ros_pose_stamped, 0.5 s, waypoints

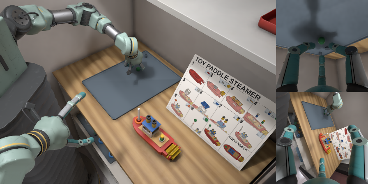R 369 -35 327, 7 84 -53, 96 8 26, 142, tips 0 -82 147, 71 41 147, -71 41 147. L 411 556 61, 3 50 -87, -89 -39 -25, 42, tips 0 29 147, 25 -15 147, -25 -15 147. Base. Camera 660 -371 881, -17 65 -74, 97 25 -1
right_pose: {position: {x: 0.3687, y: -0.0353, z: 0.3267}, orientation: {x: -0.546, y: -0.684, z: -0.402, w: 0.268}}
right_gripper: {position: 0.1421}
right_thumb: {thumb_x: 0.0000, thumb_y: -0.0818, thumb_z: 0.1467}
right_index: {index_x: 0.0707, index_y: 0.0408, index_z: 0.1467}
right_middle: {middle_x: -0.0707, middle_y: 0.0408, middle_z: 0.1467}
left_pose: {position: {x: 0.4106, y: 0.5565, z: 0.0606}, orientation: {x: -0.824, y: 0.506, z: 0.122, w: 0.226}}
left_gripper: {position: 0.0423}
left_thumb: {thumb_x: 0.0000, thumb_y: 0.0293, thumb_z: 0.1466}
left_index: {index_x: 0.0251, index_y: -0.0147, index_z: 0.1466}
left_middle: {middle_x: -0.0251, middle_y: -0.0147, middle_z: 0.1469}
base: {forward: 0.0000, left: 0.0000, turn_left: 0.000}

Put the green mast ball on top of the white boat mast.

right_pose: {position: {x: 0.3687, y: -0.0355, z: 0.3267}, orientation: {x: -0.546, y: -0.684, z: -0.403, w: 0.268}}
left_pose: {position: {x: 0.4138, y: 0.5748, z: 0.0309}, orientation: {x: -0.824, y: 0.505, z: 0.122, w: 0.226}}
left_gripper: {position: 0.0425}
left_thumb: {thumb_x: 0.0000, thumb_y: 0.0293, thumb_z: 0.1467}
left_index: {index_x: 0.0250, index_y: -0.0148, index_z: 0.1467}
left_middle: {middle_x: -0.0257, middle_y: -0.0149, middle_z: 0.1469}
base: {forward: 0.0001, left: -0.0001, turn_left: 0.000}
